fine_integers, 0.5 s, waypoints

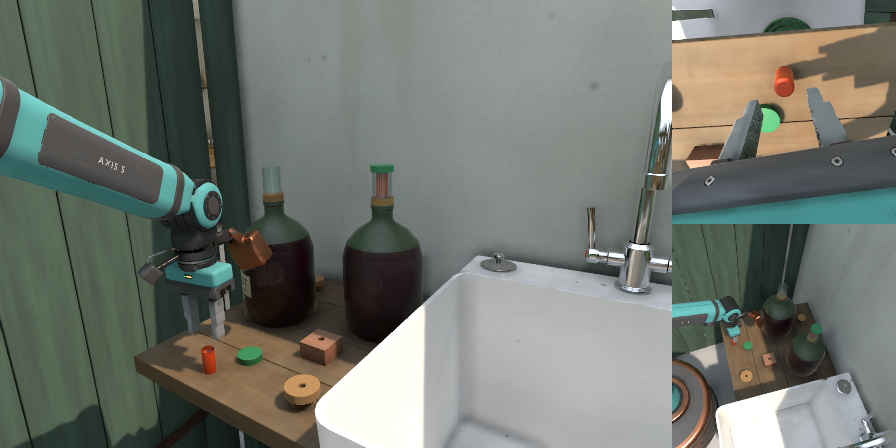R 499 59 86, 1 0 -100, 0 100 0, 45. Base. Camera -7 -453 446, 87 43 -25, 43 -90 -3
49906,5860,8567,12,31318,-23,4513,0,0,0

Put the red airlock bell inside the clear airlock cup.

49776,5949,5194,-118,31398,66,4513,-7,0,0
